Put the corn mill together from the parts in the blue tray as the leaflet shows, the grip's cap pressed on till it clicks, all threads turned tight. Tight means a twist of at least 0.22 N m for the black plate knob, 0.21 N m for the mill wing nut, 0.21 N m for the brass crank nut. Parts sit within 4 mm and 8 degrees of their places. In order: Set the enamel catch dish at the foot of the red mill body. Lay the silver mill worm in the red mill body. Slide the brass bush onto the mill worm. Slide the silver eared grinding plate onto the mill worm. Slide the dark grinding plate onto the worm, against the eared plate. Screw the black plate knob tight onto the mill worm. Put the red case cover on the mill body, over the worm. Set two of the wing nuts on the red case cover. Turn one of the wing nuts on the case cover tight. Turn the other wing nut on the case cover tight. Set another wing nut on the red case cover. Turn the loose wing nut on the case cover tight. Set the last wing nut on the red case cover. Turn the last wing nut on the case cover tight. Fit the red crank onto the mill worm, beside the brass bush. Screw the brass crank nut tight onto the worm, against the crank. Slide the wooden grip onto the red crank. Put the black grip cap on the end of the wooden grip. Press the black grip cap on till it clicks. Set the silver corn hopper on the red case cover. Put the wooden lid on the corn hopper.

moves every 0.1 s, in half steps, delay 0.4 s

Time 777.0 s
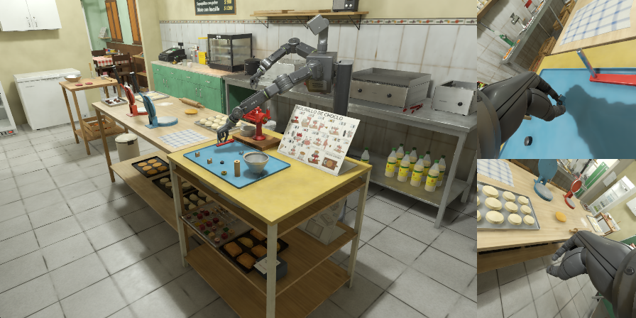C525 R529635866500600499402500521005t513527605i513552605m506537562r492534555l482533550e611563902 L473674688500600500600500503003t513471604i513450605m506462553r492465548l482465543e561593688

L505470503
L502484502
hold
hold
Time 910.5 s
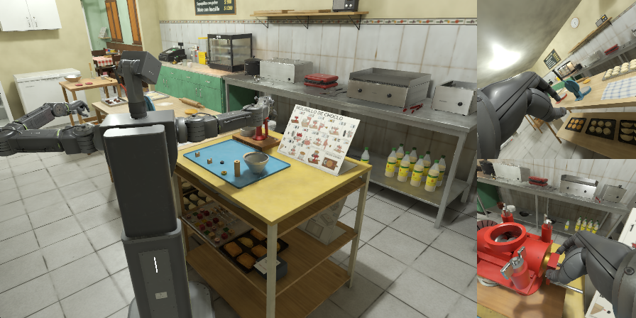C525 R539650709469585543580499559018t511519604i513561606m505538553r492536547l482535543e514611602 L300615649526576560491564424007t512474604i513447605m505463562r492466555l482467550e272608533

Ri500499500r500500502l501500501
Ri500499500r500500502l501500501
hold
Rl500500501
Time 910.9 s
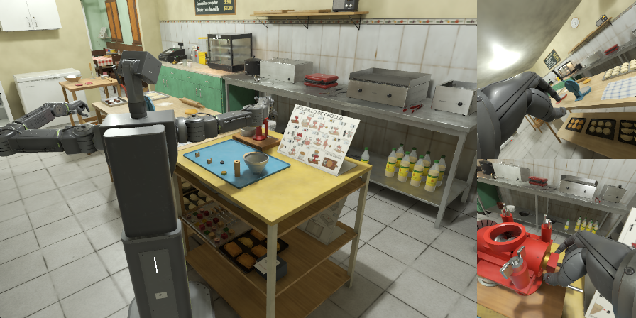C525 R539650708469585543580499559026t512513604i513567605m505536559r492534553l482533548e514611602 L300615649526576560491564424007t512474604i513447605m505463562r492466555l482467550e272608533

Rl500500501
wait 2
R503488492
R509478487
R514462478
R517454467499502498500t500503500i500497500
R515464448499504494500t500509500i500492500
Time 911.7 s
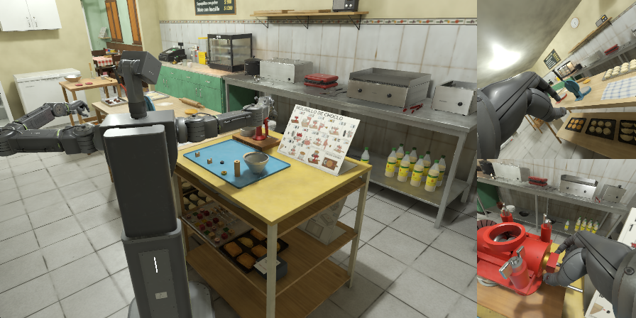C525 R539650708469585543580499559026t512512604i513566605m505537562r492534555l482532550e514611602 L300615649526576560491564424007t512474604i513447605m505463562r492466555l482467550e272608533

R513486427499506489500t500512500i500488500
R511516404500510482500t500511500i500489500
R508540387499512476500t500504499i500495499
R509564385500514473500t501515496i502485495m500500498r500500498l500501499
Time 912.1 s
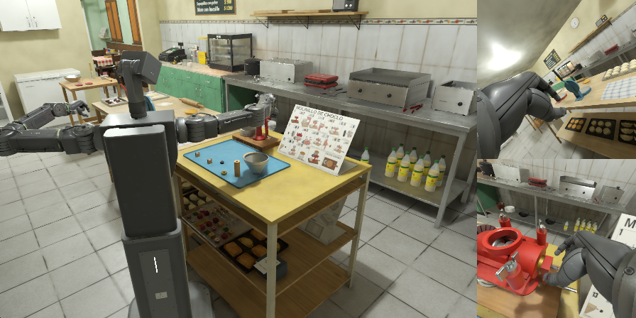C525 R541645706470585543581499559026t512513604i513565605m505537562r492534555l482532550e516609599 L300615649526576560491564424007t512474604i513447605m505463562r492466555l482467550e272608533

R512582392500514473500t500502500i500499500m500500501r500500501l500500501e526512407
R520602413500514473500t501506499i501494499m500499500r500500499l501500500e514512438
R529614435499512476500t502515493i503485493m500500498r500500498l500500498e505512469
R532614456499510480500t500501500i500499500m499500500r500500501l501500500
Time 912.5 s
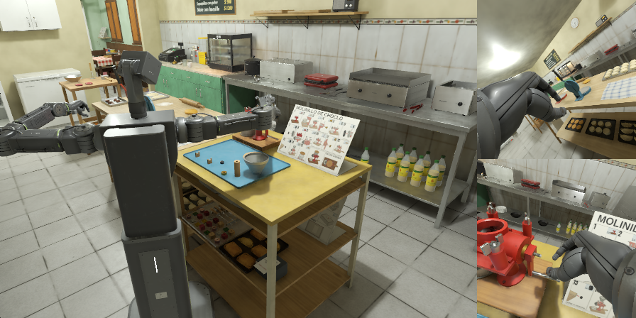C525 R544646692480587544583491555008t512525604i513553605m506537562r492534555l482532550e524609584 L300615649526576560490564424007t512474604i513447605m505463562r492466555l482467550e272608533

R534606468498508483500t499493503i498508503m500500501r500500501l500500501
R532584484500506487500t499493503m500500502
R532560498
R529538508500502496500i500502500
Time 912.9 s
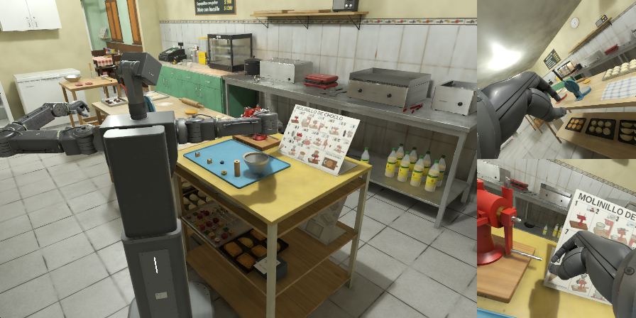C525 R548661677498589546585477547000t513534602i514543602m506536561r492534554l482533549e528611572 L300615649526576560491564424007t512474604i513447605m505463562r492466555l482467550e272609533

R524522513i500501500
R516510510
hold
hold
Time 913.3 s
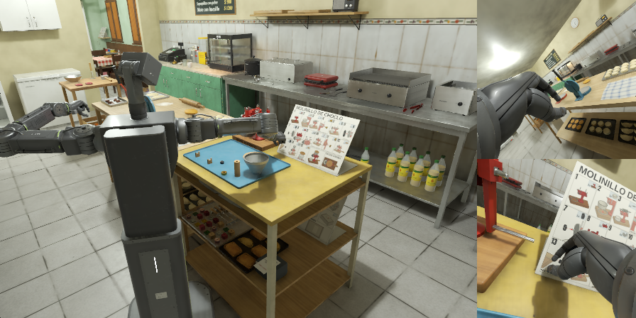C525 R554677674507589546585471544003t512528605i513551605m505537562r492534555l482533550e527613575 L300615649526576560490564424007t512474604i513447605m505463562r492466555l482467550e272609533

hold
hold
R501498502
R504498505
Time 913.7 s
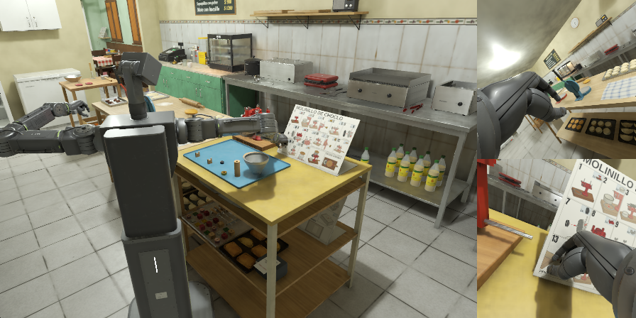C525 R557680676508589545585470544004t512527605i513551605m505537562r492534555l482533550e526614578 L300615649526576560490564424007t512474604i513447605m505463562r492466555l482467550e272609533

R508498507
R510498506
R512498506
R512500506
R512500507
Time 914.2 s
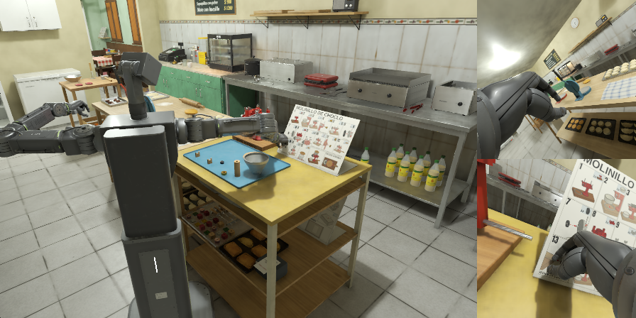C525 R558680676508589545585470544004t512527605i513551605m505537562r492534555l482533550e526615579 L300615649526576560491564424007t512474604i513447605m505463562r492466555l482467550e272609533

R511500508i499502501
R511500508i499503501
R512500507
R512500507
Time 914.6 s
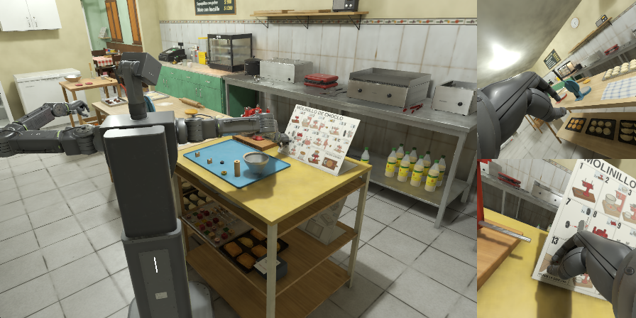C525 R560680678508589545585470544003t512527605i513550605m505537562r492534555l482533550e525615580 L300615649526576560491564424007t512474604i513447605m505463562r492466555l482467550e272609533

R512500507
R511498508i499502500
R511498508
R512498507i499503500
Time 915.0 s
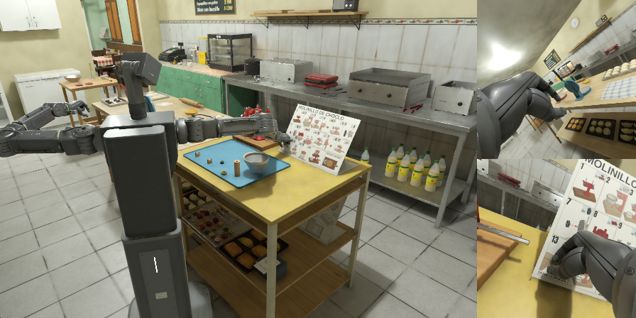C525 R562680679508589545585470544004t512527605i513551606m505537562r492534555l482533550e525616582 L300615649526576560491564424007t512474604i513447605m505463562r492466555l482467550e272609533

R512498507
R510498506
hold
hold
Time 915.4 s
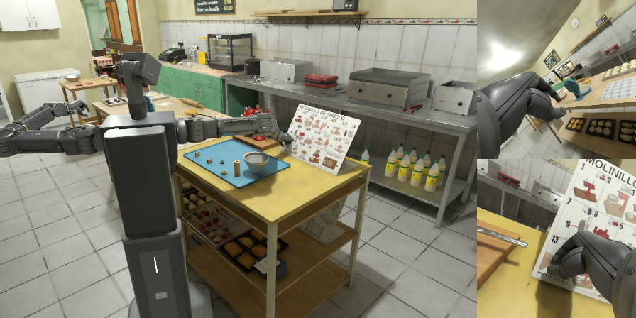C525 R564680681508589545585470544004t512527605i513551605m505537562r492534555l482533550e524616585 L300615649526576560491564424007t512474604i513447605m505463562r492466555l482467550e272609533

hold
hold
hold
hold
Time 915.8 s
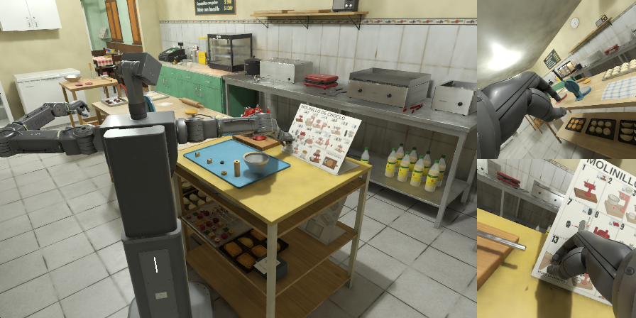C525 R565680682508589545585470544005t512527605i513552605m505537562r492534555l482533550e523617586 L300615649526576560491564424007t512474604i513447605m505463562r492466555l482467550e272609533

R502500499i500501501
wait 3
R496498495
R488494490
R480488481
R472484474i500499500
R472484474i500499499
R477486480
